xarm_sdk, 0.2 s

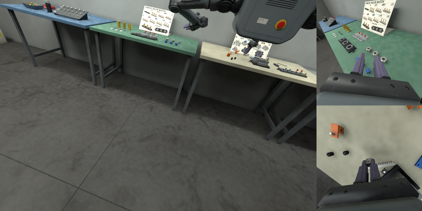R 564 -196 930, 10 13 -99, 80 -60 0, 12. L 497 477 1040, 57 72 -38, 66 -69 -31, 29. Base. Camera -1075 378 1232, 77 11 -63, 26 -95 16
right.set_servo_cartesian([564.1, -196.0, 930.5, -180.0, -9.5, 52.8])
right.set_gripper_position(104)
left.set_servo_cartesian([496.7, 476.9, 1040.3, -140.7, -60.4, 8.3])
left.set_gripper_position(261)
base.move(0.0, 0.0, 0.0)

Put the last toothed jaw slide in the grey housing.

right.set_servo_cartesian([563.1, -229.0, 952.6, -179.8, -6.2, 37.3])
right.set_gripper_position(0)
left.set_servo_cartesian([496.8, 476.7, 1040.3, -140.7, -60.4, 8.3])
base.move(-0.1, 0.2, 0.0)
